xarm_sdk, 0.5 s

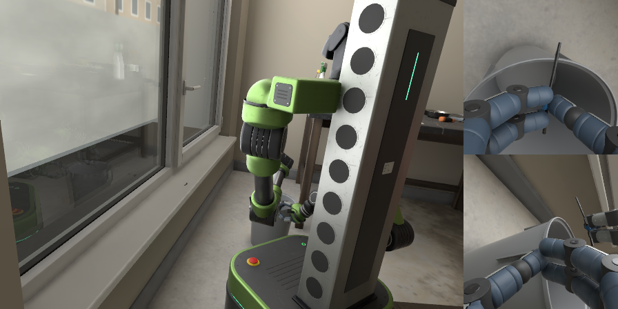R 375 -182 295, 94 16 -31, 34 -24 91, 0, tips 0 -3 144, 12 7 142, -12 7 142. L 506 -196 329, 18 -1 -98, 98 -8 18, 0, tips 0 15 145, 12 1 140, -12 1 139. Camera -583 794 967, 78 -55 -29, -55 -83 10
right.set_servo_cartesian([375.5, -182.4, 295.3, 109.1, -16.2, 94.0])
right.set_gripper_position(0)
right.move_thumb(0.0, -2.5, 143.8)
right.move_index(11.5, 7.2, 142.0)
right.move_middle(-11.5, 7.0, 141.8)
left.set_servo_cartesian([506.5, -195.9, 329.5, 169.9, -0.4, 85.2])
left.set_gripper_position(0)
left.move_thumb(0.0, 14.6, 144.9)
left.move_index(11.5, 1.2, 140.0)
left.move_middle(-11.5, 0.5, 139.2)

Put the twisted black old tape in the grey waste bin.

right.set_servo_cartesian([375.6, -182.4, 295.4, 109.1, -16.2, 94.0])
right.move_thumb(0.0, -0.3, 142.8)
right.move_index(11.5, 5.4, 141.2)
right.move_middle(-11.5, 5.8, 141.2)
left.set_servo_cartesian([496.4, -262.3, 297.4, 171.8, -0.1, 82.8])
left.move_thumb(0.0, 10.7, 143.6)
left.move_index(11.5, 3.0, 139.2)
left.move_middle(-11.5, 2.9, 137.7)
